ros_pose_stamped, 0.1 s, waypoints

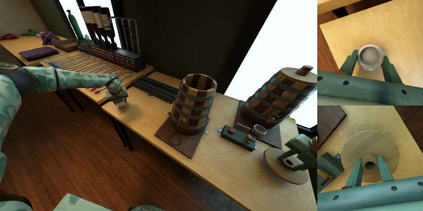R 443 -436 66, 0 -1 -100, -76 -65 0, 33. L 613 389 41, 28 20 -94, 60 -80 1, 52. Base. Head 15 45. Camera 188 20 516, 68 18 -71, 25 -97 0
right_pose: {position: {x: 0.4431, y: -0.4355, z: 0.0660}, orientation: {x: 0.908, y: -0.418, z: 0.004, w: 0.002}}
right_gripper: {position: 0.0329}
left_pose: {position: {x: 0.6134, y: 0.3888, z: 0.0415}, orientation: {x: -0.933, y: -0.315, z: -0.169, w: 0.052}}
left_gripper: {position: 0.0523}
base: {forward: 0.0000, left: 0.0000, turn_left: 0.000}
head: {pan: 0.256, tilt: 0.788}

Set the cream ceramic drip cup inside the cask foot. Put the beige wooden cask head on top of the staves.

right_pose: {position: {x: 0.4559, y: -0.4034, z: 0.1125}, orientation: {x: 0.908, y: -0.418, z: 0.002, w: 0.000}}
right_gripper: {position: 0.0235}
left_pose: {position: {x: 0.5940, y: 0.3505, z: 0.0499}, orientation: {x: -0.932, y: -0.315, z: -0.171, w: 0.051}}
left_gripper: {position: 0.0474}
base: {forward: 0.0000, left: -0.0006, turn_left: 0.001}
head: {pan: 0.259, tilt: 0.788}
